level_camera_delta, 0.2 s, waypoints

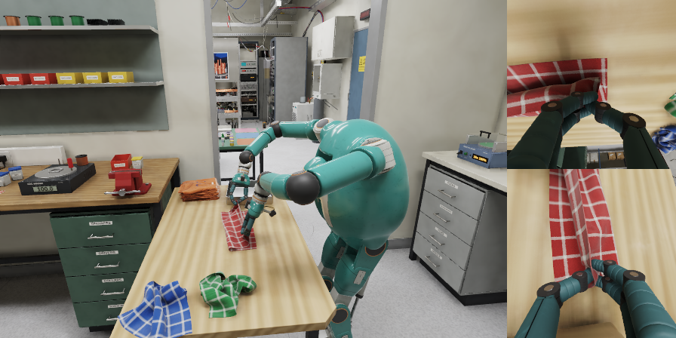R -94 611 1291, -21 85 -49, -96 -28 -7, 0, tips 0 0 140, 12 6 145, -12 3 144. L -42 608 1010, -37 93 -3, -3 -4 -100, 0, tips 0 0 140, 12 1 142, -12 -5 145. Base. Camera 668, -1 32 95, 100 2 0

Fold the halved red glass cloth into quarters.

R512510503t500519487i500480489m500482491 L513512503500500500500t500482488i500513493m500520489
